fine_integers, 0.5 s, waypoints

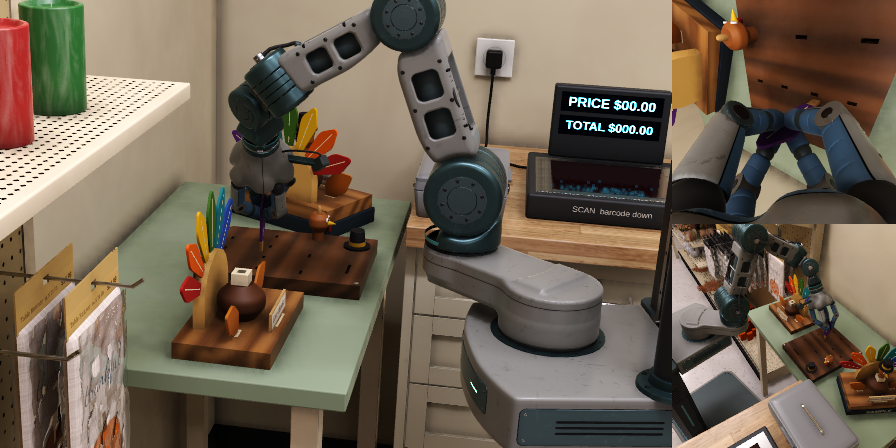R 455 -401 119, -4 -55 -84, 83 45 -33, 5, tips 0 -11 156, 12 0 157, 0 12 157, -13 0 157. Camera 461 1396 721, -7 -94 -33, -100 6 4
45534,-40052,11879,13313,24675,-7621,467,0,-1146,15620,1186,0,15660,0,1221,15666,-1261,0,15667

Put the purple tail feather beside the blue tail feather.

48624,-34042,12781,14991,26913,520,0,0,135,14895,-751,0,14463,0,-826,14374,779,0,14401
